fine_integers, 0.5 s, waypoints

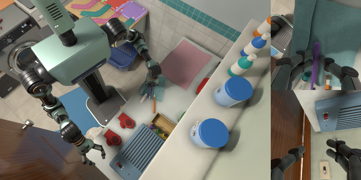R 511 -260 1094, 77 0 -64, 0 100 0, 45, tips 0 -32 145, 12 31 146, -12 30 146. L 319 340 898, 0 0 -100, 77 64 0, 8, tips 0 13 144, 12 -12 146, -12 -13 146. Base. Camera 611 -73 2033, -28 24 -93, 64 77 0
51051,-25954,109358,-7,22702,3,4527,0,-3200,14524,1152,3064,14647,-1151,3010,14638,31853,33999,89751,13322,28442,10,824,0,1284,14432,1152,-1208,14587,-1151,-1293,14617,0,0,0

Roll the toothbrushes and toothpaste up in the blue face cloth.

51047,-25960,109359,1,22696,13,4537,0,-3209,14520,1151,3097,14679,-1152,3105,14609,31061,35041,89892,13707,28276,-7,0,0,708,14220,1152,-649,14395,-1151,-836,14368,13,-4,0
